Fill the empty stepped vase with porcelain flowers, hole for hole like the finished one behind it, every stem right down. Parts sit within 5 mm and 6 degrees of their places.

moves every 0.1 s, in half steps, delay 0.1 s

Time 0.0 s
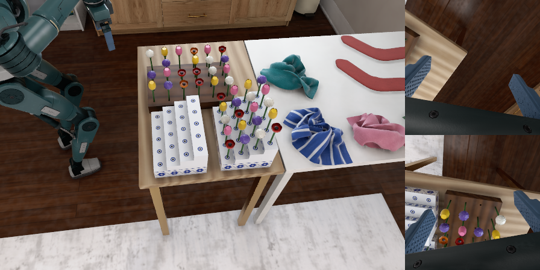C556 R423663451500600499449501586110e394622384 L408660525500600501449499586110e359617580

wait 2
B501497499
B502494497
B502491495
B503489494
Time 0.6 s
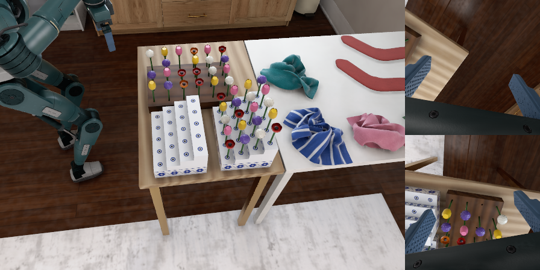C556 R424663449500600499450501587110e395622383 L410660523500600501449499586110e360617579

B504486493
B504483492
B505480491
B506478490
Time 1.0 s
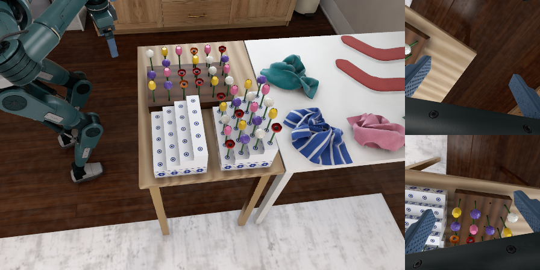C556 R428663442500600499452501588110e397622377 L415660516500600501451499587110e366617573

B506476489
B506474487
B507472486
B508470485
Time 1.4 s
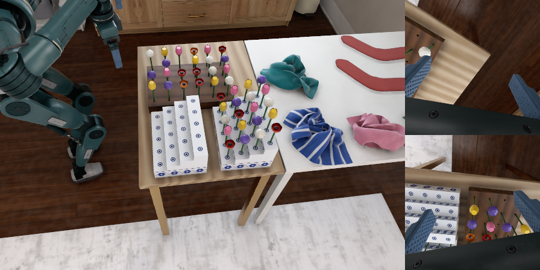C556 R434663430500600499455501589110e400622366 L424660504500600501454499589110e377617564

B508468484
B508466484
B509465483
B509463482
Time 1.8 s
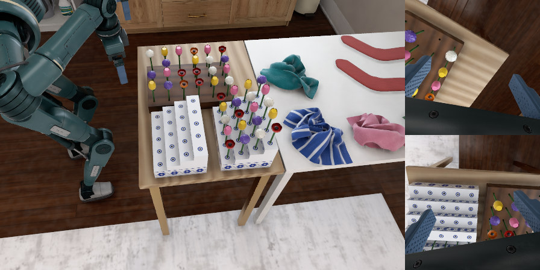C556 R441663413500600499459501591110e404622352 L435660488500600501459499591110e390617550

B510463482
B510462482
B510461481
B509460480
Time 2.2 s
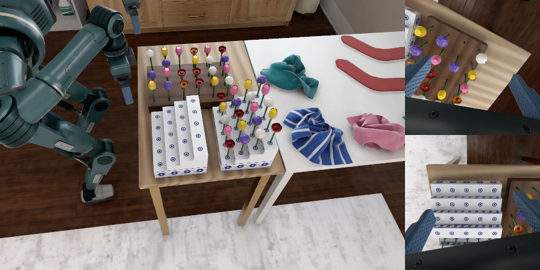C556 R449663394500600499465501594110e408622335 L446660469500600501464499593110e405617534

B510460481
B510460481
B510460481
B510460480
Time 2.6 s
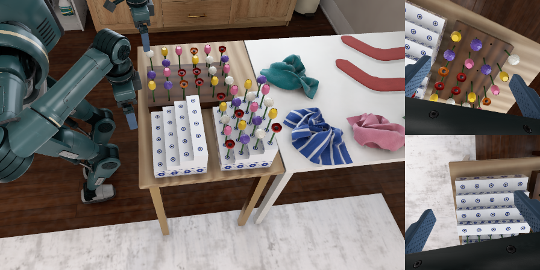C556 R455663373499600499470501595110e411622316 L457660448500600501469499595110e420617515

B510461481
B509462481
B509463482
B509464483
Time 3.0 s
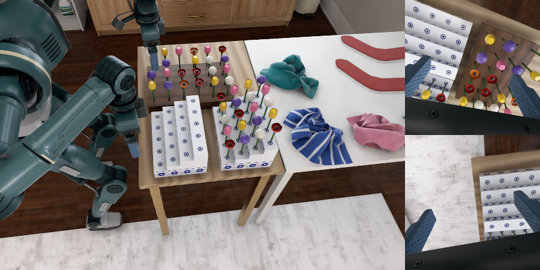C556 R461663352499600499476500597110e413622298 L467660427500600501475499597110e434617496

B509465483
B508467484
B508469485
B508470486
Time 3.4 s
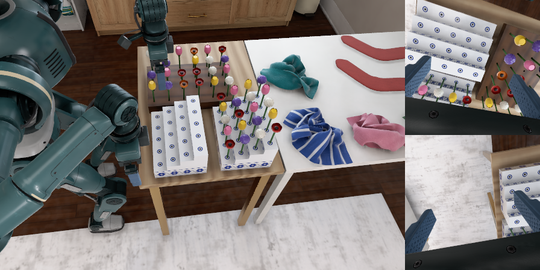C556 R464663333499600499481500598110e414622281 L474660408500600501480499598110e445617478

B507472486
B506474487
B506477489
B506479490
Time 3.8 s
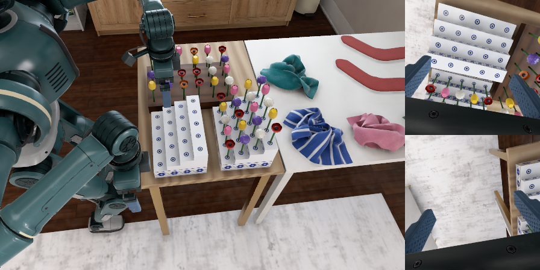C556 R466663318499600500485500599110e414622268 L479660392500600501484499599110e453617463

B505482491
B504485492
B503487493
B502489495
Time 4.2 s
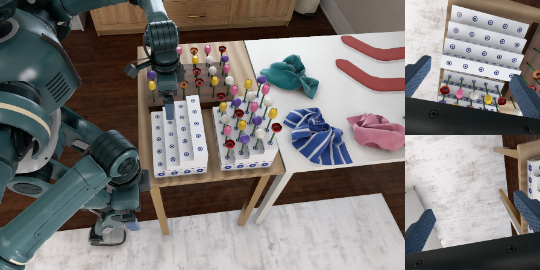C556 R467663309499600500487500599110e414622259 L482660382500600501487499599110e458617453

B502492497
B502495498
hold
hold
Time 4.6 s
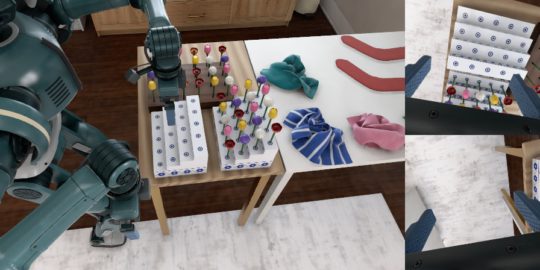C556 R468663305499600499488500599110e414622255 L484660379500600501488499599110e460617449

hold
hold
hold
L509502529500500500460
L519506562500500500460
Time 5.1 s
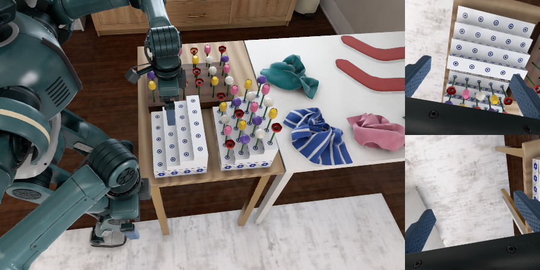C556 R468663305499600499488501599110e414622255 L484660379500600501488499599110e460617449

L526508588500500500460
L527510599500500500460
L529510602500498500460
L530510606500498500468
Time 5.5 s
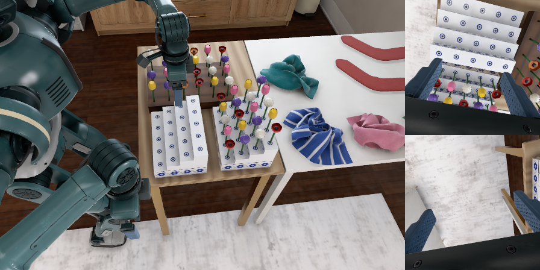C556 R468663305499600499488500599110e414622255 L488662396500600500487500599077e458619463

L532508605502500499500
L531510603503500496500
L531510603501500493500
L531512603502498490500
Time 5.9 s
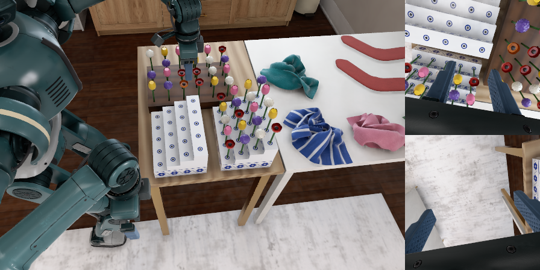C556 R468663305499600500488500599110e414622255 L495664419501600501487499599045e453622479

L532524601502498490500
L530538593502500490500
L524556571502500490500
L514564544502500490500
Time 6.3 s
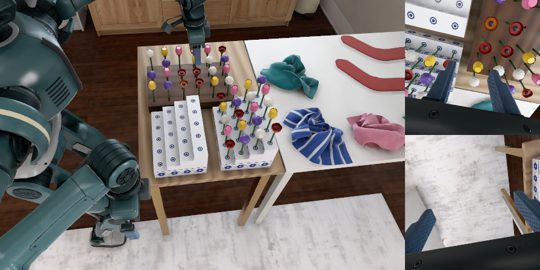C556 R468663305499600500488500599110e414622255 L502669440508600501486500599045e445626492

L508554520501500493500e488516515
L504536507
L501518502501498497500
hold
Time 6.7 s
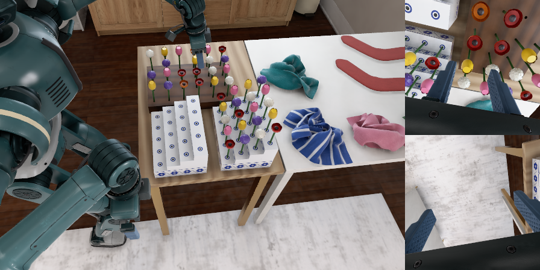C556 R468663305499600499488500599110e414622255 L504681447513599502486500599045e442630497

L500500500500500500500
hold
hold
L499522498
L499546498
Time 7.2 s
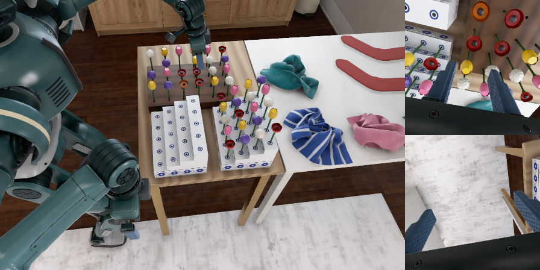C556 R468663305499600499488501599110e414622255 L504682447514599502486500599045e442631497

L499568498
L499580498
L498578496
L499568498
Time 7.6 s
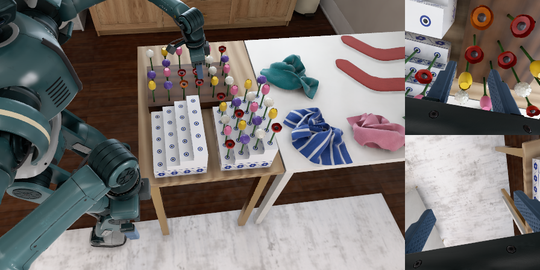C556 R468663305499600499488501599110e414622255 L504695446514599502486500599045e442636497

L498550501
L500536500
L500520500
hold
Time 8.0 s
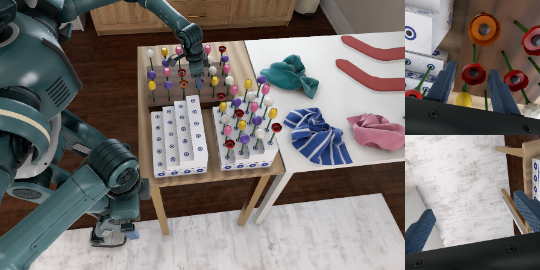C556 R468663305499600499488501599110e414622255 L503707446514599502486500599045e442642496

hold
L500500500500500500479
hold
hold
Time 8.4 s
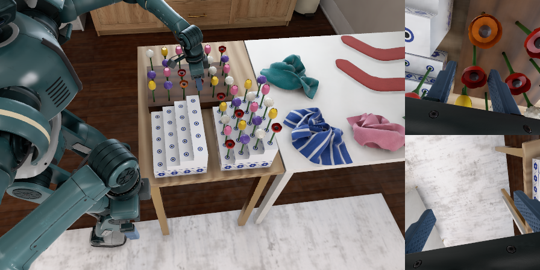C556 R468663305499600499488501599110e414622255 L504708446514599502486500599041e442642496

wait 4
L500498500500500500490
hold
hold
hold
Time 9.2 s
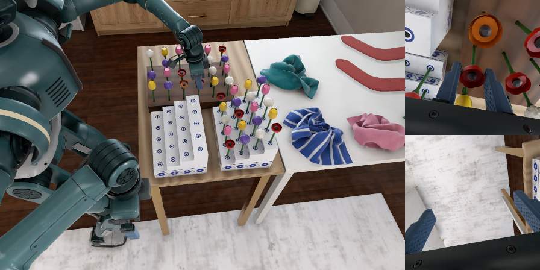C556 R468663305499600499488501599110e414622255 L504707446514599502486500599032e442642496

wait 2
L498486501
L498470501
L500462500
L502464499
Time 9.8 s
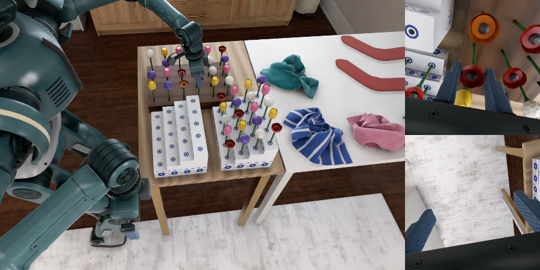C556 R468663305499600499488501599110e414622255 L503703446514599502486500599032e442641497

L500464500
L500460500
L500444500
L500426496
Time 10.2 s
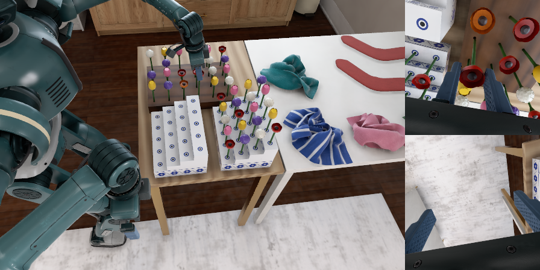C556 R468663305499600499488501599110e414622255 L503695446514599502486500599032e442637497

L499414480
L498412461
L498428436
L497446416
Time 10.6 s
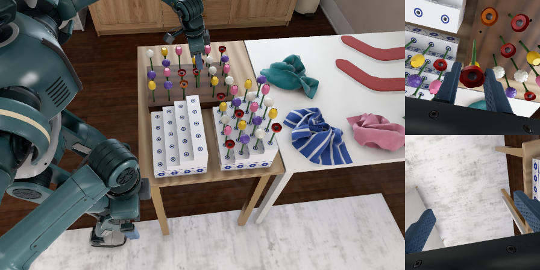C556 R468663305499600499488501599110e414622255 L503677440514599502486500599032e443630495

L498464406
L500474401e539474432
L503482397
L504488396
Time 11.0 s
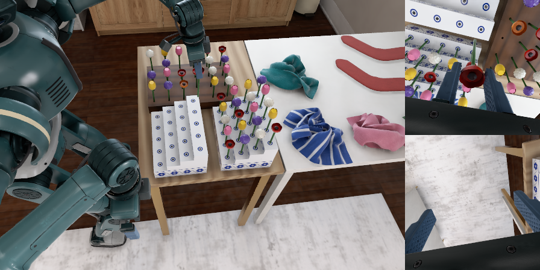C556 R468663305499600499488501599110e414621255 L503669419514599502486500599032e452624482

L506492395
L507494397
L507496397
L507500397
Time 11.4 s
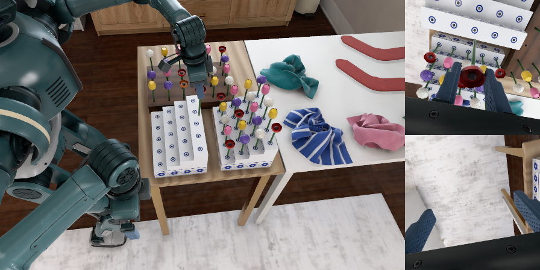C556 R468663305499600499488501599110e414621255 L504667397514599503486499599032e459622463

L508504403498500501500
L507508413
L505512436
L504518460
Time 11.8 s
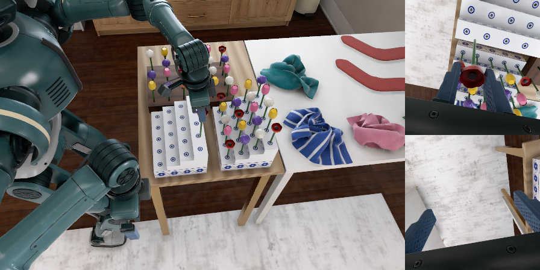C556 R468663305499600499488501599110e414621255 L506668376513599502486500599032e461622442

L501524481
L502526495
L500516500
hold
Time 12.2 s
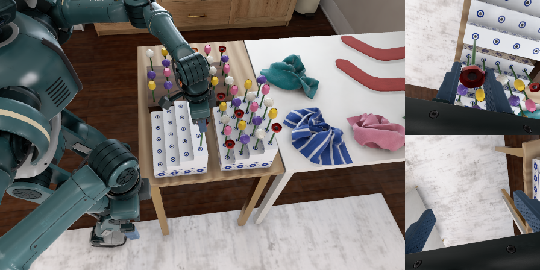C556 R468663305499600499488501599110e414622255 L506673373514599502486500599032e461624437

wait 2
L500502500
L500506500
L498512501
L497512499
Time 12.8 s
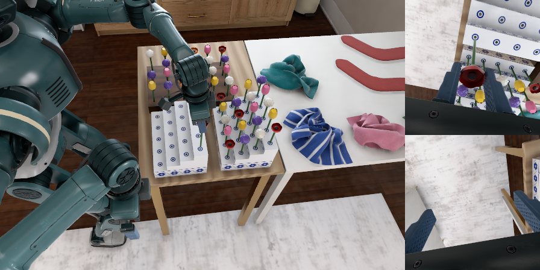C556 R468663305499600499488501599110e414622255 L506674373514599502486500599032e462625437

L499510498
L500510500
L500512500
L500512500
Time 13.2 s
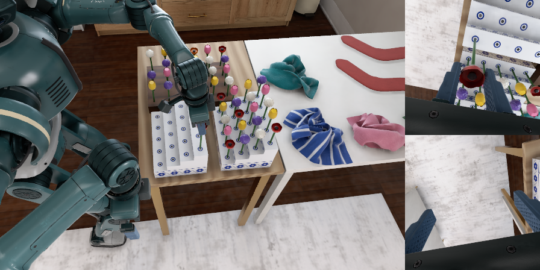C556 R468663305499600499488500599110e414622255 L506676373514599502486500599032e462626437

L500512500
L500512500
L501510502
L503510501
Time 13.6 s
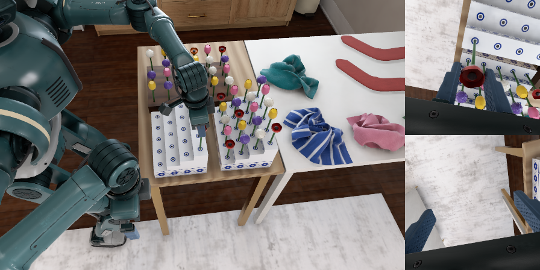C556 R468663305499600499488500599110e414622255 L506679373514599502486500599032e462627437

L502510499
L500512500
L501512502
L501512502
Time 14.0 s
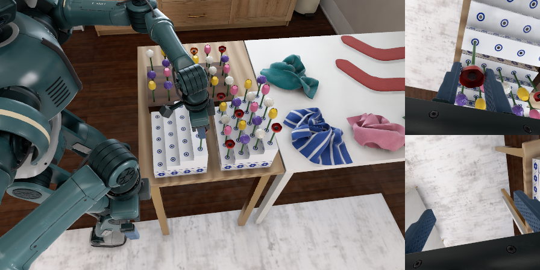C556 R468663305499600499488500599110e414622255 L506682373514599502486500599032e462628437

L503512501
L502512499
L502510499
L500510500
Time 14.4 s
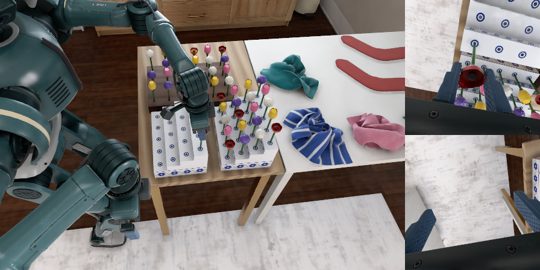C556 R468663305499600499488501599110e414622255 L506684373513599502486500599032e462630437

L500510500
L500510500500500500510
L500504500500500500507
L500498500
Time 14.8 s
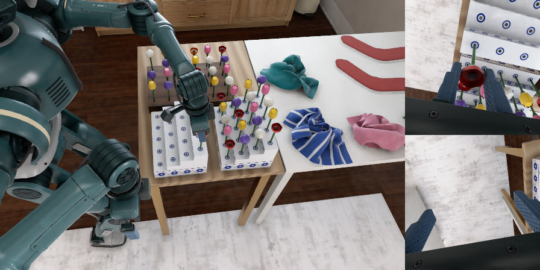C556 R468663305499600499488501599110e414622255 L506686373514599502486500599034e462631437

L500496500
hold
hold
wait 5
L500472500
